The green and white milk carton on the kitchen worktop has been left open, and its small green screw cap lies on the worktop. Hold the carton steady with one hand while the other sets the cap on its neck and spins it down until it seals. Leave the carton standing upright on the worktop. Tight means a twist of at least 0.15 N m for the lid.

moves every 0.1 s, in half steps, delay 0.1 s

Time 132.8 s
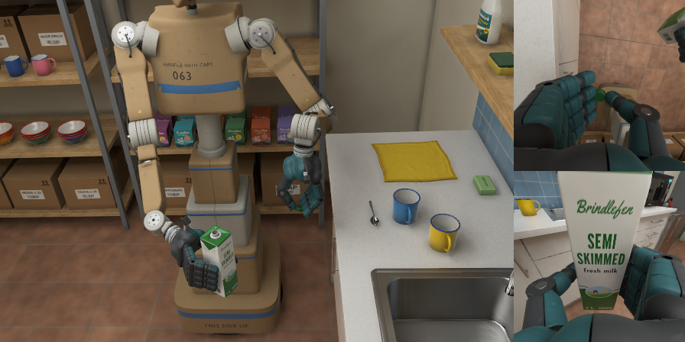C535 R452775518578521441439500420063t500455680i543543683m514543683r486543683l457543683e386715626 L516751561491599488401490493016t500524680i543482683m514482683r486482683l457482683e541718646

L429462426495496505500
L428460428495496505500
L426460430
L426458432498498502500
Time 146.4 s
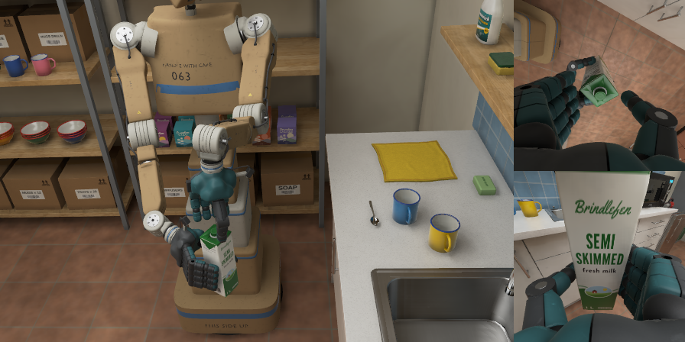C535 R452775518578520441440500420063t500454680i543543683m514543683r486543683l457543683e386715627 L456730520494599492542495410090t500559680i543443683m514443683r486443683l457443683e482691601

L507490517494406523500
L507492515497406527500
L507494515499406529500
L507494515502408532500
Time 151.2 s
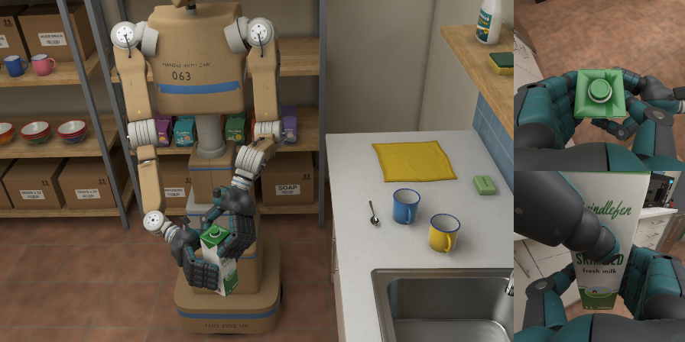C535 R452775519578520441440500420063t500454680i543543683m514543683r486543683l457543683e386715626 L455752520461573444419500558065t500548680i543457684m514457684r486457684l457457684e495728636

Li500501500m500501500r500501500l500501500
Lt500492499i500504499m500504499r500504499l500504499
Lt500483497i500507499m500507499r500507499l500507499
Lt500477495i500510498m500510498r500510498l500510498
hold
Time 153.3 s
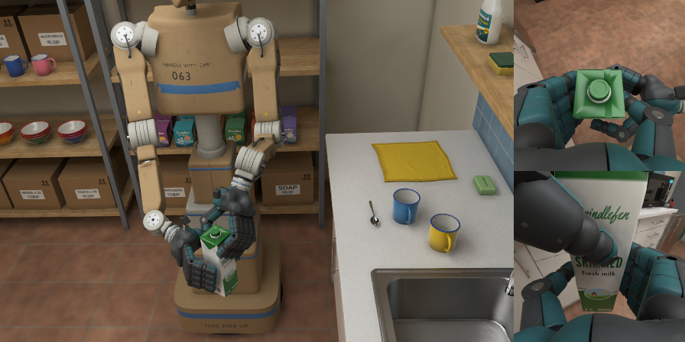C535 R452774519578520441440500420083t500444680i543553684m514553684r486553684l457553684e386716627 L455753520461573445419500558061t500545680i543458683m514458683r486458683l457458683e495728636

R433496555i500505500m500505500r500505500l500505500
R422500563 L503488506
R420504564 L513486506
R425506559 L529482505
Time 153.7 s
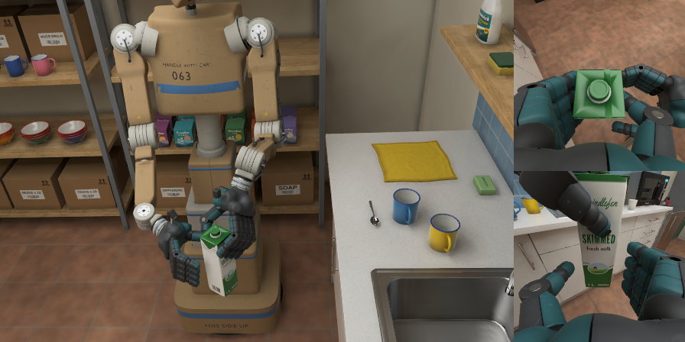C535 R438775529578521441439500421098t500437680i543561684m514561684r486561684l457561684e380729645 L455752520460573445419500558061t500545680i543458683m514458683r486458683l457458683e495728636

R436508550 L546478506
R450506540 L567466508500498500500
R467504529 L581460511
R483500517 L592460511498498500500
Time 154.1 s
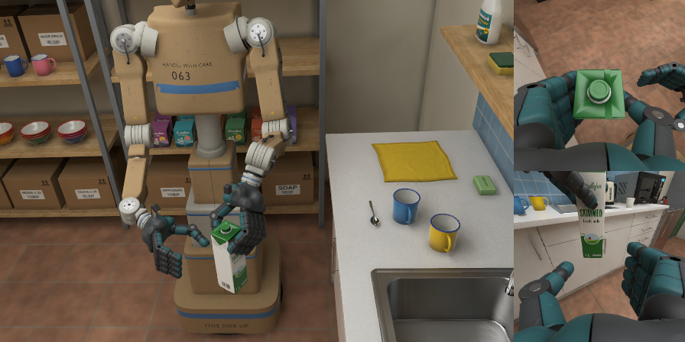C535 R424777540578521441439500420099t500436680i543561684m514561684r486561684l457561684e372735657 L465749521461573444418500557061t500545680i543458683m514458683r486458683l457458683e505727636

R493496507500500500500 L598460510498496500500
L599460510
L599460510500498498500
L600460512500498498500
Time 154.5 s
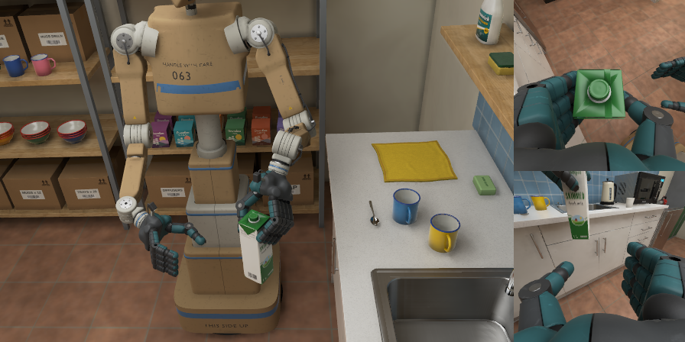C535 R422778542578521441440500420099t500436680i543561684m514561684r486561684l457561684e371736659 L486741522462573443417500556061t500545680i543458683m514458683r486458683l457458683e525722637

L598460512500496500500
L598462510
L599462510500496498500
L599462510500496498500
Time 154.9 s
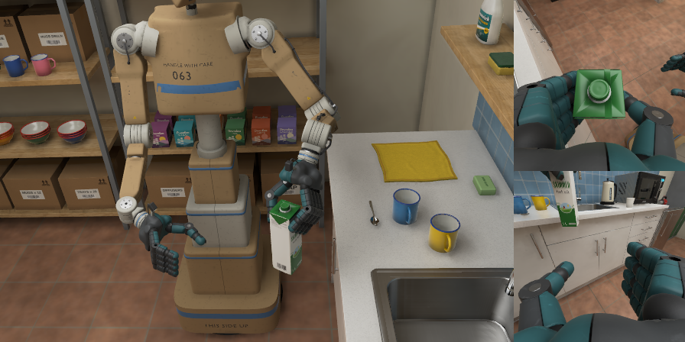C535 R422778542578521441440500420099t500436680i543561684m514561684r486561684l457561684e371736659 L509734524463573443416500554061t500545680i543458683m514458683r486458683l457458683e545712641

L600464512
L602468512500496498500
L602470512500494498500
L600474512
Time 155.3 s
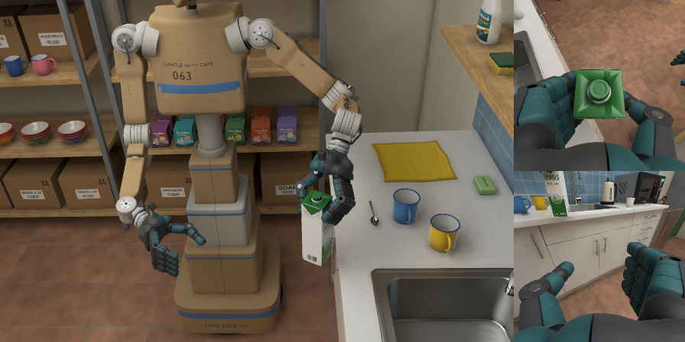C535 R422778542578521441440500420099t500436680i543561684m514561684r486561684l457561684e370736659 L532728525465573442415500552061t500545680i543458683m514458683r486458683l457458683e559699645

L596478511500496500500
L589486510500494500500
L579494510500494498500
L567504510500494498500
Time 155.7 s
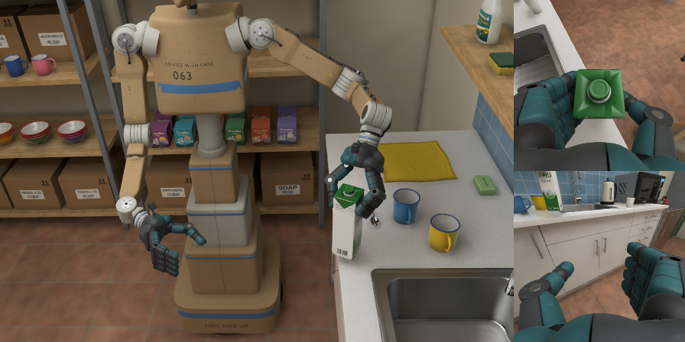C535 R422778542578521441440500420099t500436680i543561684m514561684r486561684l457561684e370736659 L553725527466573441413499550061t500545680i543458683m514458683r486458683l457458683e567690649

L552514509
L538520507500496498500
L523520506498496498500
L513516506
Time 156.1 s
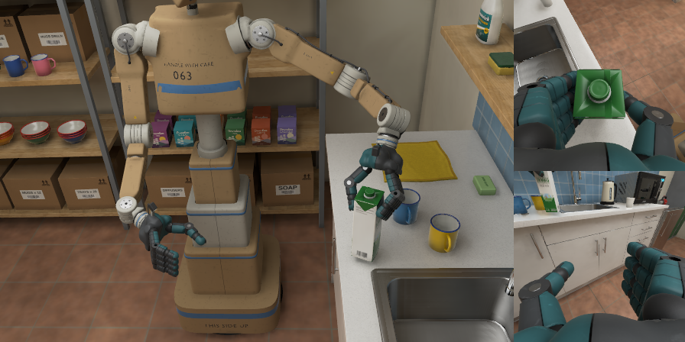C535 R422778542578521441440500420099t500436680i543561684m514561684r486561684l457561684e370736659 L566730528468573440412500547061t500545680i543458683m514458683r486458683l457458683e568688649

L507510507
L501504506500498498500t500489498i500505499m500506499r500506499l500505499
L499498504t500499500i500499500m500499500r500499500l500499500
L499498504502498500500t500501500
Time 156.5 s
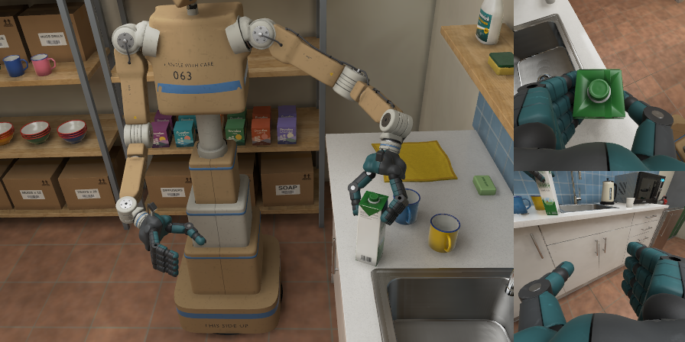C535 R422778542578521441440500420099t500436680i543561684m514561684r486561684l457561684e370736659 L568734528469573439411501546062t500545680i543458683m514458683r486458683l457458683e567689649

Lt500501500i500498500m500498500r500498500l500499500
Lt500502500i500498500m500498500r500498500l500498500
Lt500503500i500498500m500498500r500497500l500498500
Lt500508500i500494500m500493500r500492500l500494500
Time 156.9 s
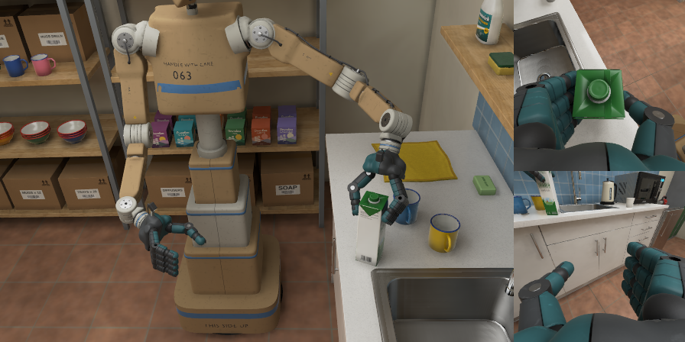C535 R422778542578521441440500420099t500436680i543561684m514561684r486561684l457561684e370735658 L569734528469573439411500545066t500547680i543455683m514455683r486455683l457455683e567690649

Lt500508501i500494500m500494500r500493500l500494500
Lt500505501r500495500
Lr500498500
hold
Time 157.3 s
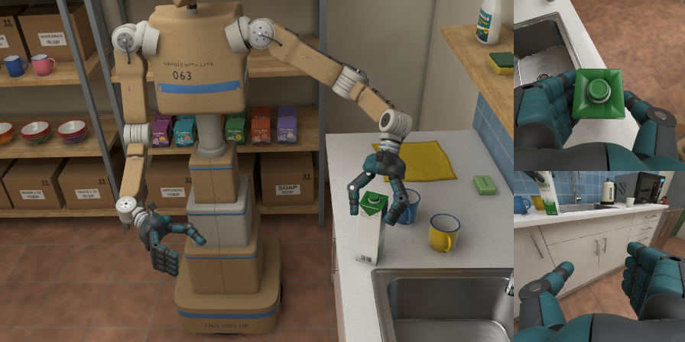C535 R422778542578521441440500420099t500436680i543561684m514561684r486561684l457561684e370735658 L569734528469573439411500545078t500554680i543449683m514449683r486449683l457449683e567690649

hold
hold
hold
R497494505
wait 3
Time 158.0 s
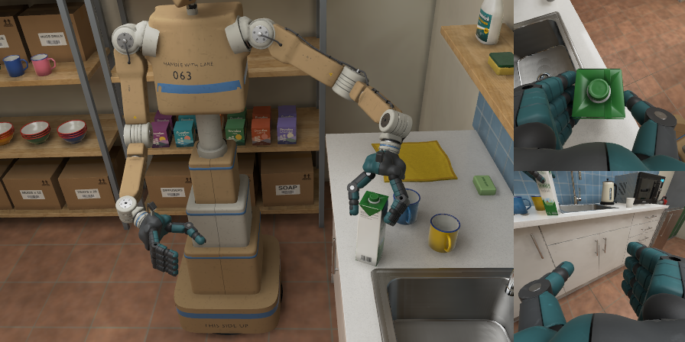C535 R422777542578521441440500420099t500436680i543561684m514561684r486561684l457561684e370736659 L569734528469573439411500545079t500555680i543449683m514449683r486449683l457449683e567690649

L502484512t500504500i500495500m500495500r500495500l500495500
L508472523t500510500i500490500m500490500r500490500l500490500
L515454538
L522438551i500494500m500494500r500494500l500494500
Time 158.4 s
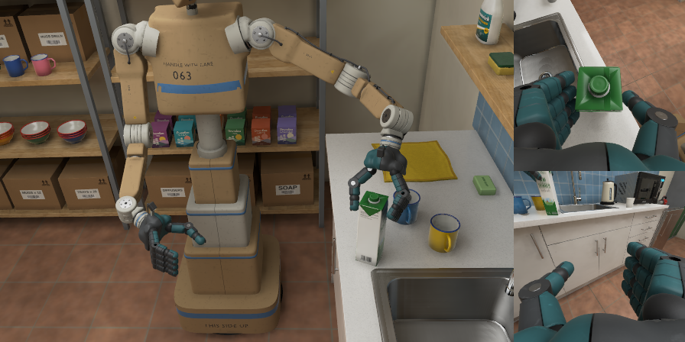C535 R422777542578521441440500420099t500436680i543561684m514561684r486561684l457561684e370736659 L570731531470573439411500545090t500559681i543443683m514443683r486443683l457443683e569688651

L525426560
L526424562
L522432553
L518446541
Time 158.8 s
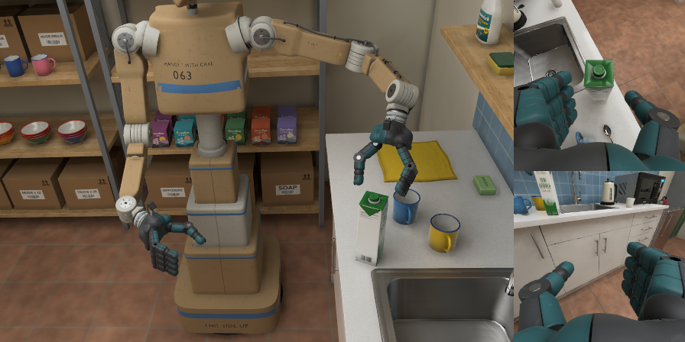C535 R422777542578521441440500420099t500436680i543561684m514561684r486561684l457561684e370736659 L576716543470573439411501545099t500564681i543439683m514439683r486439683l457439683e578672664

L514462530
R498496500 L508474521
L502486512
L499492506
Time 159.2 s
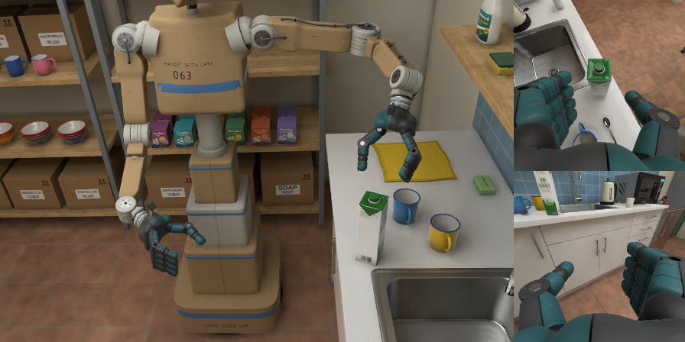C535 R422777542578521441440500420099t500436680i543561684m514561684r486561684l457561684e370735658 L579709548470573439411500545099t500564680i543439683m514439683r486439683l457439683e581659670

hold
hold
hold
hold
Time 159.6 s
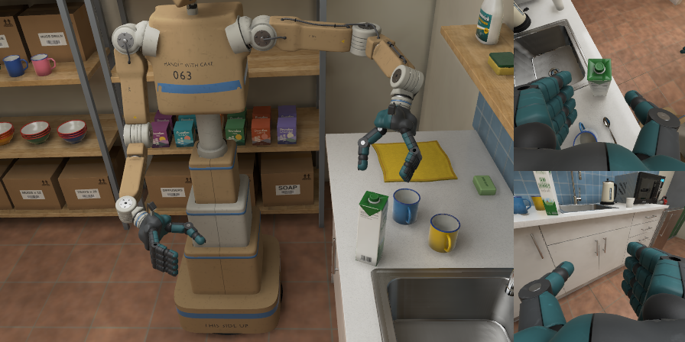C535 R422777542578521441440500420099t500436680i543561684m514561684r486561684l457561684e370735659 L579709547469573439411500545099t500564680i543439683m514439683r486439683l457439683e581659670

hold
hold
hold
hold
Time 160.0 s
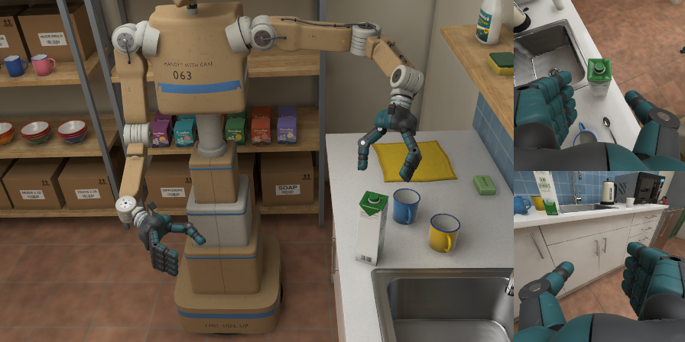C535 R422777542578521441440500420099t500436680i543561684m514561684r486561684l457561684e370735659 L579709548469573439411500545099t500564680i543439683m514439683r486439683l457439683e581659670

hold
hold
hold
hold
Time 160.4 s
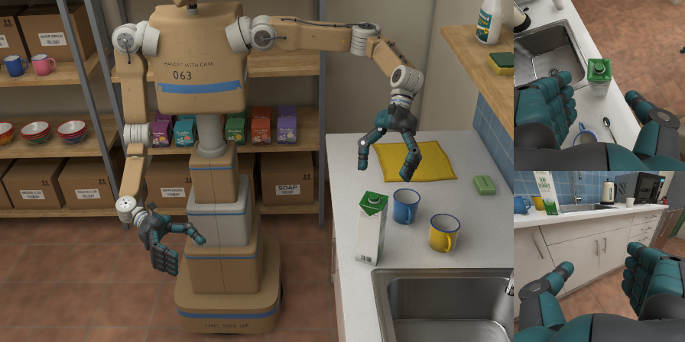C535 R422777542578521441440500420099t500436680i543561684m514561684r486561684l457561684e370735659 L579709548469573439411500545099t500564680i543439683m514439683r486439683l457439683e581659670

done
